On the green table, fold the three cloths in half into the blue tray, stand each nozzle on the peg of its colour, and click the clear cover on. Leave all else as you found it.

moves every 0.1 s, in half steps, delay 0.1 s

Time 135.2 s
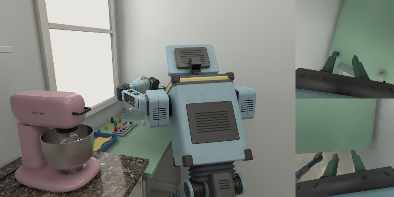C514 R557631672500600500518500598036e627587643 L510624684508591541484542411042e455581605

hold
R507500495500502500500 L496500501500496500500
R516500491500504500500 L492500499499492498500
R527498486500508500500 L487500495498488497500
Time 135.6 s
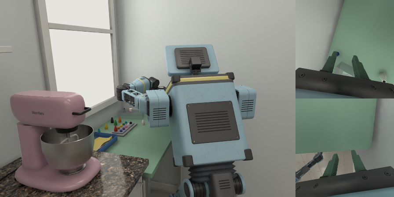C514 R557631672500600500519500598036e628587643 L509624684507591541485542411042e455581605

R537498479500512500500 L481500494497482495500
R549498472500514500500 L474498494497476495500
R558498468500518500500 L468498493494472495500
R563498465500520500500 L465498493494470495500
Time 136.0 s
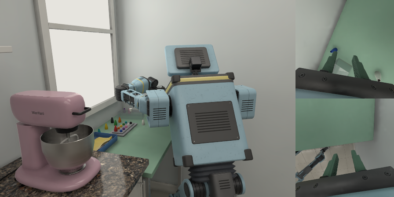C514 R564631668500600500525500597036e637588643 L506624683505591540496541409042e453581604

R564498462497520500500 L465500493495468493500
R564496462497520500500e570496484 L464500491495466493500
R565496464500520500500 L464500491493468493500
R565496464500520500500 L464498491493468493500
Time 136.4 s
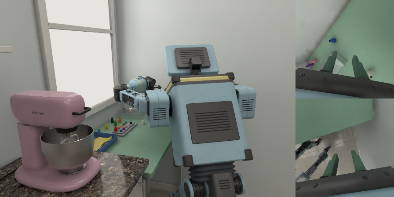C514 R579630659500600500541500591036e653588640 L497624681500593537523536410042e451581602

R565498464497520500500 L464500491494468495500
R567496462499520498500 L464500491495468493500
R567496462500520500500 L464498491494466492500e490494490
R567498462500520500500 L466498490494466492500e491494491
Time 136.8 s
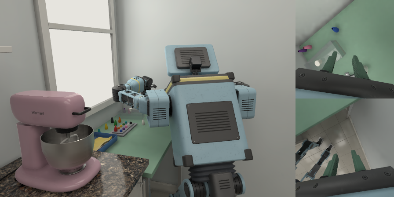C514 R592630652500600500553500585036e668589634 L490624680496595532543531415042e448581600

R565498464499520498500e559498463 L467498492495468493500e490496493
R563498465499522498500e559492458 L465500493495468493500e490498493
R562498466498522501500 L465498493498468494500
R563500467498522501500 L466502490498468494500
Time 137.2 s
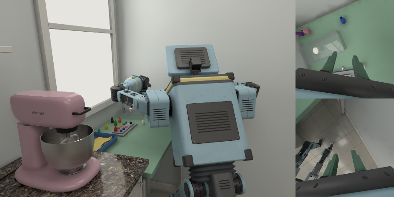C514 R606629644500600501566499575036e682588626 L483623678494596528565525428042e447580597

R561500469499524498500 L467498492498468494500
R560500470499524498500 L468498493500468493500
R559500473500524500503 L467500494500468493500
R559502473500526500500 L468500493501468492500
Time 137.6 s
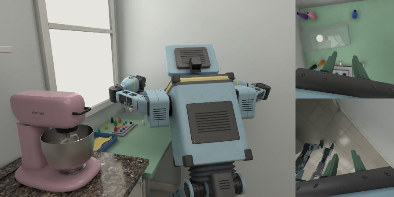C514 R622629635500600500580500560036e694588614 L475623676493597525584519449042e444581595

R558504471499526498500 L468498493503466493500
R558502471499526498500 L468498493503466493500
R557502474500526500500 L468498493503468493500
R557502474500526500500 L468498493503468493500e488494484
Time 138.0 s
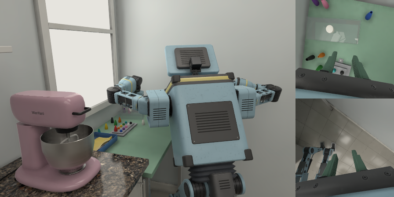C514 R635630629500600500590500543039e704589600 L467623674492597524595515472042e441582592

R559502473499526498500 L468498493503468493500
R559502473499526498503 L468498493504468492500
R557504474500526500500 L468500493503466493500
R556502475500526500500 L468498493503468493500
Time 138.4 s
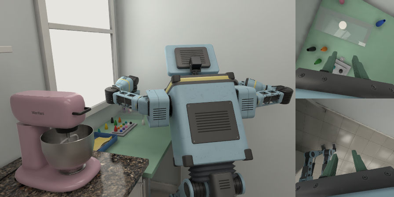C514 R646630624500600500596500527039e711588582 L461623673491597524599511493042e439581588

R557502474500526500500 L468498493503468493500
R555502473500526500500e509502423 L469500495503470493500
R551502476499524498500 L472500495503472493500
R544502479499520498500 L477498495503474493500
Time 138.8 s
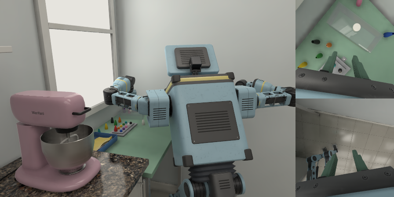C514 R660631617500600500600500504042e714587564 L453622671490597524598504521042e437582586

R537502483500516500500 L479498495502478496500
R526500489500512500500 L485500496500486497500
R514500492 L492500499500492497500
R506500498500502500500
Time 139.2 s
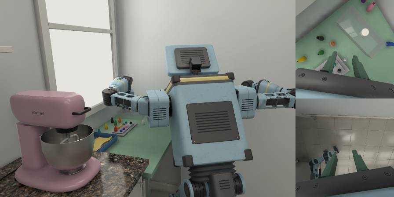C514 R668631613500600500600500491042e714587553 L449622670490597524593500537042e436583584

hold
hold
hold
B504498498
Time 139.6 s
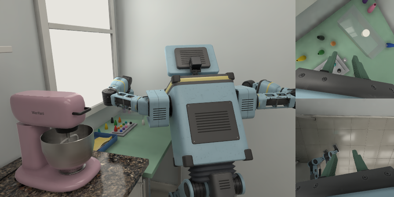C514 R669631613500600500600500491042e714587552 L448622670490597524592500538042e436583584

B515494494
B529488488
B541483483
B547480481
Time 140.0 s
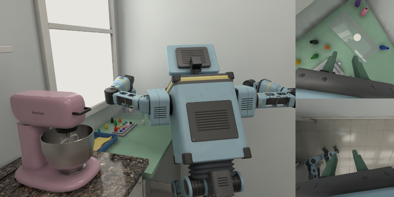C514 R673631619500600500599500488042e716587556 L454622681491597525593499536042e438583593

B547480481
B542482483
B531487487
B516494493
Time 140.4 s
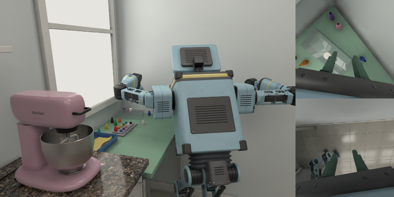C514 R683631635500600500598500483042e723587569 L468622709492597524595500530042e448583622

hold
hold
hold
hold
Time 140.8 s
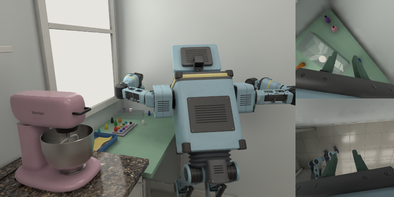C514 R684631635500600500598500482042e724587571 L469622711493597525595500530042e450583628

hold
hold
hold
L493506505
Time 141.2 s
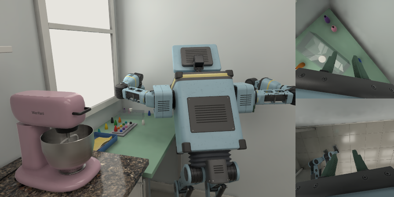C514 R684631636500600500598500482042e724587571 L470622712492597525595500530042e450583627

L487514509
L479522515500498500500
L469528522
L463536527500496500500
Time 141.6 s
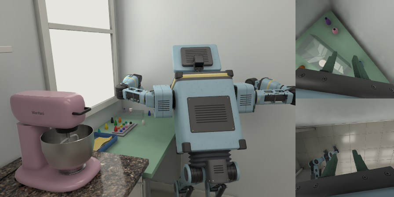C514 R684631636500600500598500482042e724587571 L466626714492597524595500531042e450584628

L459540529
L458542530501496502500
L458540530
L463536527500498500500
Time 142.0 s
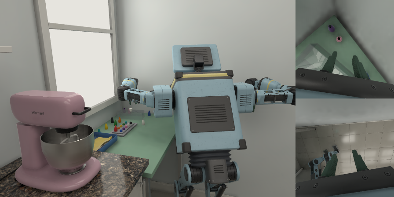C514 R684631636500600500598500482042e724587571 L457635721491597524594500533042e453587631

L469530522500498500500
L477522516
L485514510501498502500
L492506506
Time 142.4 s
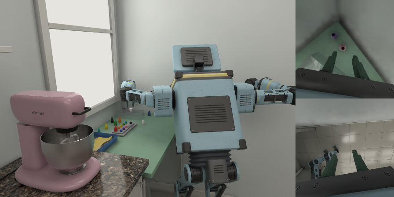C514 R684631636500600500598500482042e724587571 L451641725491597524594500534042e456590635

hold
L500500500
hold
L499502498
L497508500
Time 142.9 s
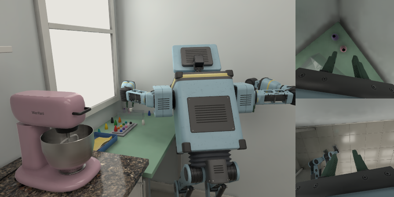C514 R684631636500600500598500482042e724587571 L450641726491597524594500535042e457591636

L494516502
L493524505
L495530506
L495532506
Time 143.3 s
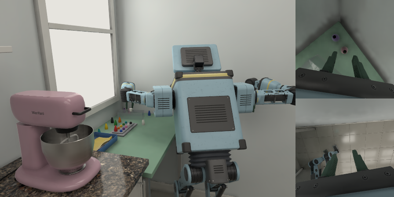C514 R684631636500600500598500482042e724587571 L449645726491597524594500535042e457592636

L496530508
L496530508e509506506
L497530507
L497522507
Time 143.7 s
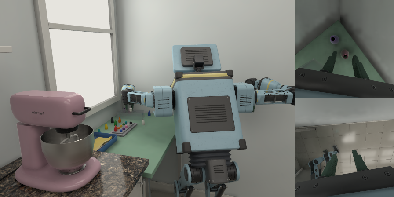C514 R684631636500600500598500482042e724587571 L448652728491597524594500535042e459595638

L501518504
L500508503
hold
L500500500
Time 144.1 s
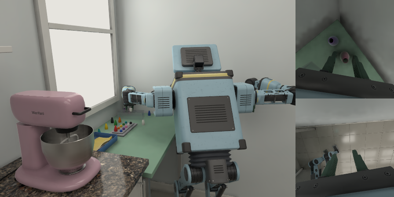C514 R684631636500600500598500482042e724587571 L448655728491597524594500535042e460596639

hold
L500502500
L498504501
L500506503
hold
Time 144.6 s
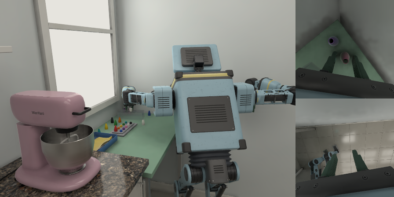C514 R684631636500600500598500482042e724587571 L448656729491597524594500535042e461597639

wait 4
L499500498
hold
hold
L500500500
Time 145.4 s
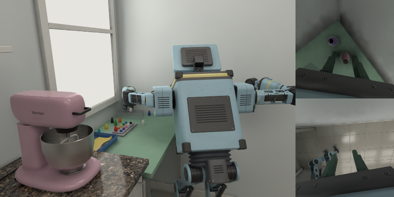C514 R684631636500600500598500482042e724587571 L448656729491597524594500535042e461597639

hold
L500500500500500500496
hold
L500500500500500500496
L500500500500500500496
L500500500500500500496
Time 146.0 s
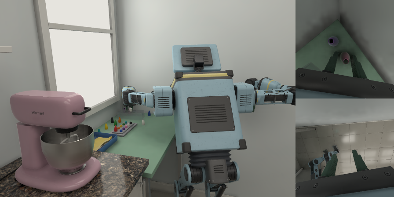C514 R684631636500600500598500482042e724587571 L448656729491597524594500535036e461597639

L500500500500500500496
L500500500500500500496
L500500500500500500496
L500500500500500500496
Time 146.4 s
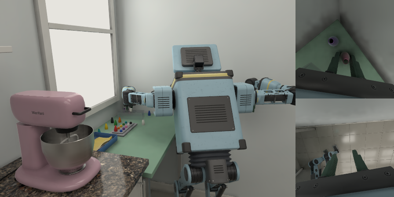C514 R684631636500600500598500482042e724587571 L448656729491597524594500535028e461597639

L500500500500500500496
L500500500500500500496
hold
L500500500500500500496
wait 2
L500490497
L501480494
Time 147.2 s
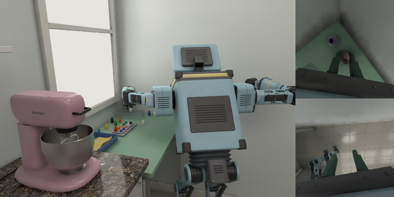C514 R684631636500600500598500482042e724587571 L448656729491597524594500535024e461597639

L503468493
L503462490
L503458488
L505456489
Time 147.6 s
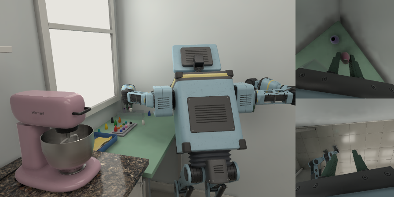C514 R684631636500600500598500482042e724587571 L448650727491597524594500535024e458594637

L503448488
L506442484
L508442470500504500500e475472476
L507446455499508498500e467476460
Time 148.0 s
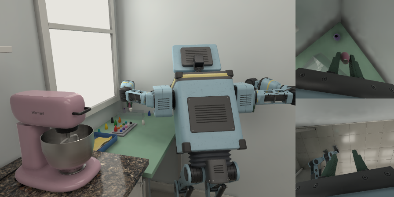C514 R684631636500600500598500482042e724587571 L449638724491597524594500535024e455590634

L508464433499512498500e453486438
L510484417499516498500
L509496405499520498500
L511496401499522498500
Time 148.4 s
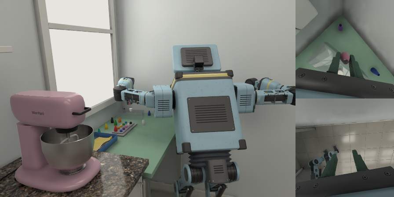C514 R684631636500600500598500482042e724587571 L451631713492596525596500528024e445587621

L512498400499522498500
L510500400499522498500
L507504399499522498500
L506506398499522498500
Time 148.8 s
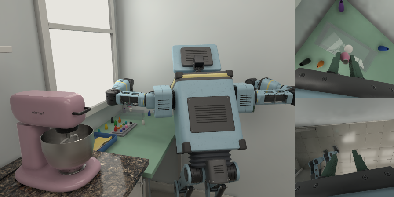C514 R684631636500600500598500482042e724587571 L453629691496596526599500512024e436588601

L502510400497522500500
L501514401497522500500
L498518401499520498500
L498520401500520500500
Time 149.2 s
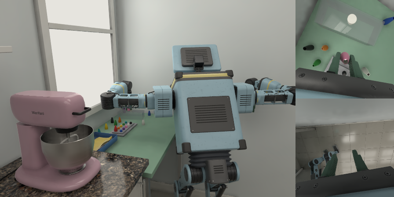C514 R684631636500600500598500482042e724587571 L454631667501597526600500494024e433589580

L496518402500520500500e512506396
L498518404499520498500e520508397
L497518409499518498500e526508405
L498516418499516498500e529506410
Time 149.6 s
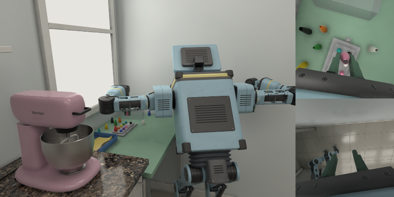C514 R684631636500600500598500482042e724587571 L454635645505596526598500479024e435589556

L497512434500514500500e529502430
L497510448500512500500e525502445
L499506464500508500500e519502464
L498504477e513504476
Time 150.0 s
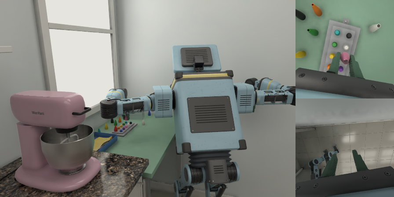C514 R684631636500600500598500482042e724587571 L453638630508596525595500468024e442590540

L499504488498502501500
hold
hold
hold
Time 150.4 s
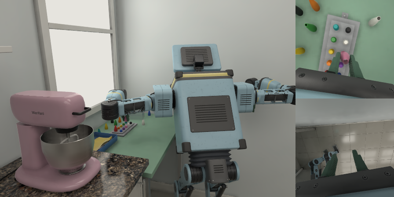C514 R684631636500600500598500482042e724586571 L453639626508597524594500466024e443591537

L499508498
L499516498
L498524497
L498528497
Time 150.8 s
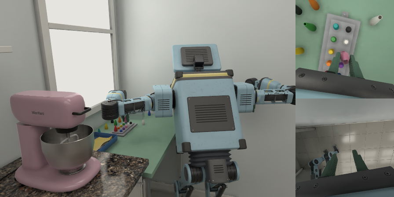C514 R684631636500600500598500482042e724586571 L453641626508597524594500466024e443591537

L499526498
L499520498
L499516498
L500514500
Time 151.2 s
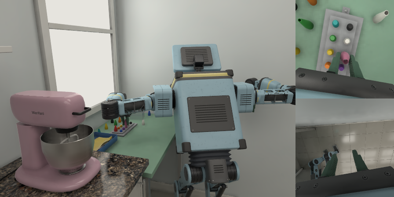C514 R684631636500600500598500482042e724586571 L453646626508597524594500466024e444590536

L500514500
L500514500
L500512500
L500512500e500508503
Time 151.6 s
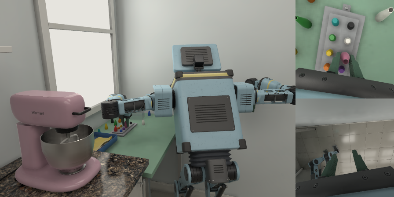C514 R684631636500600500598500482042e724586571 L452649626508597525594501466024e444590536

hold
hold
hold
hold
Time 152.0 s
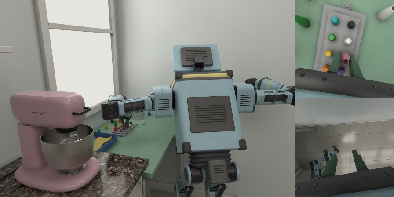C514 R684631636500600500598500482042e724587571 L452651626508597524594500466024e443591536

L500500500500500500511
hold
hold
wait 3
L500490500
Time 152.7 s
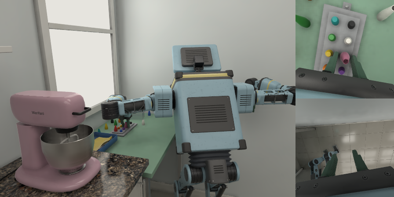C514 R684631636500600500598500482042e724587571 L452651626508597524594500466035e443591536

L500480500
L500466500
L501454502
L502452513502496499500
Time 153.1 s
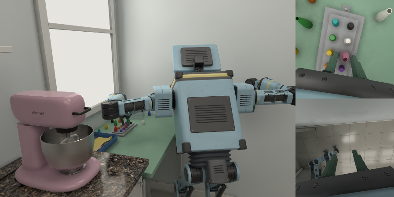C514 R684631636500600500598500482042e724587571 L452648626508597524594500466035e444590536

L501458529502490499500
L500470549502484499500e476500549
L502480565502480499500e470502568
L502484582503474500500e468498582
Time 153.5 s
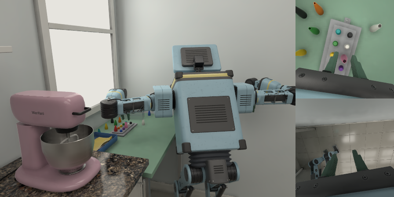C514 R684631636500600500598500482042e724587571 L453637632507596526596500473035e441590542

L503482594504470499503e469496591
L504482598504470499500
L503480601506470501500
L503482601506468501500
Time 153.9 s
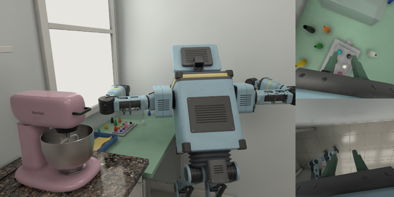C514 R684631636500600500598500482042e724587571 L453633652502596529600500494038e434589562

L502482599506468501500
L500486596506468501500
L495490597506468501500
L491492595506470501500e512492592
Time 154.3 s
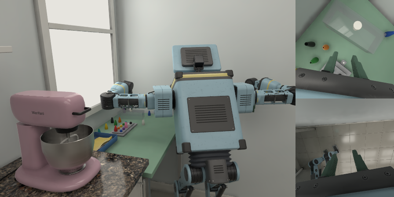C514 R684631636500600500598500482042e724587571 L454630671495595532599500515038e433589584

L489496591505470504500
L485500589505470504500
L483506586505470504500
L479504588505470504500
